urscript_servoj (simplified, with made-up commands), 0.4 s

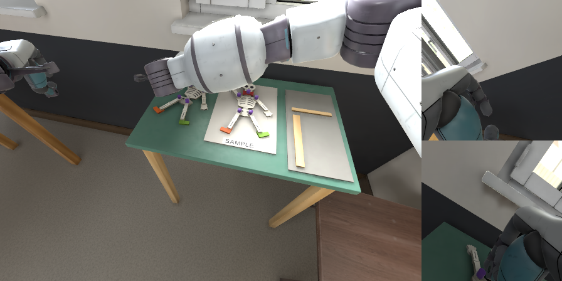R joints 131 11 -113 96 29 -88 114, 857 98 53, 44 -11 -89, 86 -24 46, 0, tips 30 54 100, 26 59 153, 8 54 93. L joints 149 86 -117 135 26 -78 87, 668 462 170, 36 21 -91, -79 -45 -42, 8, tips 25 -38 133, 26 -79 136, 9 -54 93. Torso joints 275. Base. Camera 252 1 474, 59 1 -81, 2 -100 0
right: servoj([2.2821, 0.1962, -1.9708, 1.6837, 0.5081, -1.5344, 1.9968])
right: rq_move(255)
right: set_thumb([0.030, 0.054, 0.100])
right: set_index([0.026, 0.059, 0.153])
right: set_middle([0.008, 0.054, 0.093])
left: servoj([2.6080, 1.5010, -2.0389, 2.3500, 0.4620, -1.3591, 1.5249])
left: rq_move(237)
left: set_thumb([0.025, -0.038, 0.133])
left: set_index([0.026, -0.079, 0.136])
left: set_middle([0.009, -0.054, 0.093])
set_torso([0.275])
set_base([0.000, 0.000, 0.0000])

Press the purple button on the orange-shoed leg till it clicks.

right: servoj([2.2858, 0.1586, -1.9477, 1.7842, 0.5591, -1.6486, 2.0418])
right: set_thumb([0.030, 0.055, 0.100])
right: set_index([0.026, 0.060, 0.153])
right: set_middle([0.008, 0.054, 0.094])
left: servoj([2.6052, 1.4994, -2.0410, 2.3488, 0.4594, -1.3582, 1.5275])
left: rq_move(236)
set_torso([0.277])
set_base([0.000, 0.000, 0.0001])
